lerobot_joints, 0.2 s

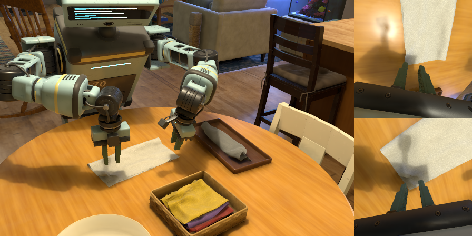R joints 134 31 -101 90 99 -85 -115, 566 -155 72, -1 0 -100, 14 99 0, 26. L joints 129 12 -98 62 112 -99 -48, 569 80 71, -33 -1 -94, -94 14 33, 24. Torso joints 293. Base. Camera 1450 -469 717, -75 47 -47, 51 86 5
{"right_j1.pos": 134.4, "right_j2.pos": 30.9, "right_j3.pos": -100.9, "right_j4.pos": 89.7, "right_j5.pos": 99.5, "right_j6.pos": -84.9, "right_j7.pos": -114.6, "right_grip.pos": 23, "left_j1.pos": 129.3, "left_j2.pos": 12.1, "left_j3.pos": -98.0, "left_j4.pos": 61.7, "left_j5.pos": 112.4, "left_j6.pos": -98.7, "left_j7.pos": -48.2, "left_grip.pos": 22, "t1.pos": 293.3, "forward.pos": 0.0, "left.pos": 0.0, "turn_left.pos": 0.0}

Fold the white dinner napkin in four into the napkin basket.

{"right_j1.pos": 135.2, "right_j2.pos": 30.7, "right_j3.pos": -101.6, "right_j4.pos": 90.1, "right_j5.pos": 100.3, "right_j6.pos": -84.4, "right_j7.pos": -112.6, "right_grip.pos": 23, "left_j1.pos": 129.8, "left_j2.pos": 13.0, "left_j3.pos": -97.6, "left_j4.pos": 63.4, "left_j5.pos": 111.7, "left_j6.pos": -98.0, "left_j7.pos": -49.5, "left_grip.pos": 22, "t1.pos": 293.8, "forward.pos": 0.0, "left.pos": -0.2, "turn_left.pos": 0.0}
